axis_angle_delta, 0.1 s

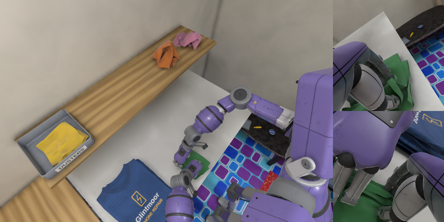R 437 79 814, -6 -14 -99, 5 99 -14, 26, tips 15 25 124, 21 68 125, 4 65 125, -12 67 122. L 348 80 814, -5 -17 -98, -3 98 -17, 29, tips 15 -25 124, 21 -69 125, 4 -69 125, -13 -68 122. Base. Camera 304 392 1826, 36 -42 -83, -76 -65 0

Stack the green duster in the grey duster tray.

right position: 0.0 0.1 0.3; gripper: 3.2; thumb: 0.0 -0.2 0.0; index: 0.0 0.1 0.0; middle: 0.0 0.5 0.0; ring: 0.0 0.4 0.0
left position: 0.0 0.1 0.3; gripper: 3.2; thumb: 0.0 0.2 0.1; index: 0.0 -0.2 0.0; middle: 0.0 -0.1 0.0; ring: 0.0 -0.1 -0.1
